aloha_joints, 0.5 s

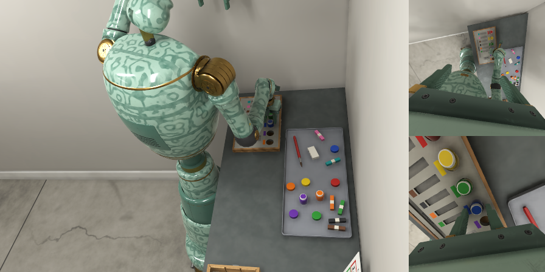R joints 2 9 -14 95 46 -113 42, 345 -218 52, 1 0 -100, 16 -99 0, 40. L joints 135 2 -95 78 -87 118 -143, 345 -47 637, 0 0 -100, 0 -100 0, 110. Torso joints 521. Base. Camera -741 -917 1390, 48 51 -72, 53 -82 -23
[2.349, 0.037, -1.654, 1.363, -1.518, 2.066, -2.504, 1.00, 0.038, 0.159, -0.237, 1.649, 0.811, -1.979, 0.740, 0.36, 0.521, 0.000, 0.000, 0.000]

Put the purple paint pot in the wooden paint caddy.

[2.349, 0.037, -1.654, 1.363, -1.518, 2.066, -2.503, 1.00, -0.172, 0.211, -0.058, 1.910, 0.918, -2.096, 0.836, 0.40, 0.521, 0.000, 0.000, 0.000]
